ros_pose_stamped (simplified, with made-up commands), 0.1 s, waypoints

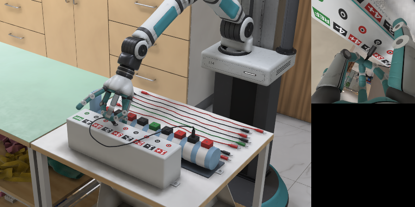R 852 -45 162, 58 0 -81, 24 96 17, 0, tips 0 -8 135, 100 -32 139, 5 5 136, -6 4 136, -100 -32 139. Base. Camera 1972 957 1006, -72 -52 -46, -59 81 1
pose: {position: {x: 0.8525, y: -0.0447, z: 0.1624}, orientation: {x: 0.142, y: 0.941, z: 0.045, w: 0.304}}
gripper: {position: 0.0000}
thumb: {thumb_x: 0.0000, thumb_y: -0.0085, thumb_z: 0.1348}
index: {index_x: 0.0996, index_y: -0.0324, index_z: 0.1392}
middle: {middle_x: 0.0051, middle_y: 0.0047, middle_z: 0.1361}
ring: {ring_x: -0.0062, ring_y: 0.0043, ring_z: 0.1356}
little: {little_x: -0.0996, little_y: -0.0323, little_z: 0.1393}
base: {forward: 0.0000, left: 0.0000, turn_left: 0.000}

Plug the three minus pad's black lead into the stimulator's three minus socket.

pose: {position: {x: 0.8440, y: -0.0455, z: 0.1660}, orientation: {x: 0.143, y: 0.949, z: 0.040, w: 0.279}}
thumb: {thumb_x: 0.0000, thumb_y: -0.0035, thumb_z: 0.1308}
index: {index_x: 0.0997, index_y: -0.0323, index_z: 0.1391}
middle: {middle_x: 0.0000, middle_y: 0.0007, middle_z: 0.1321}
ring: {ring_x: -0.0010, ring_y: 0.0013, ring_z: 0.1318}
little: {little_x: -0.0987, little_y: -0.0324, little_z: 0.1401}
base: {forward: -0.0004, left: 0.0002, turn_left: 0.000}
